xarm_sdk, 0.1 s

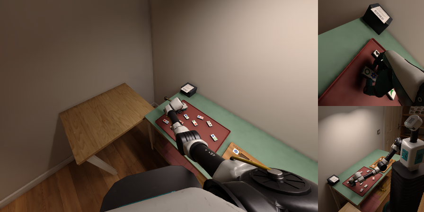R 597 -313 14, 0 0 -100, 61 -79 0, 17, tips 17 24 106, 17 69 107, 6 44 74, -10 40 66, -21 39 59. Base. Camera 69 -20 744, 64 -14 -75, -21 -98 0
arm.set_servo_cartesian([597.1, -313.0, 14.5, -179.9, -0.1, 37.8])
arm.set_gripper_position(151)
arm.move_thumb(16.9, 24.3, 106.1)
arm.move_index(17.1, 68.8, 107.2)
arm.move_middle(6.3, 43.8, 74.0)
arm.move_ring(-10.0, 40.0, 65.7)
arm.move_little(-21.2, 39.0, 59.3)
base.move(0.0, 0.0, 0.0)

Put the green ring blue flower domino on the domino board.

arm.set_servo_cartesian([597.4, -312.7, 6.4, -179.9, -0.2, 37.8])
arm.set_gripper_position(110)
arm.move_thumb(16.9, 26.0, 106.1)
arm.move_index(17.1, 64.8, 107.2)
arm.move_middle(6.3, 43.0, 74.5)
arm.move_ring(-10.8, 40.1, 66.2)
arm.move_little(-21.0, 38.3, 59.7)
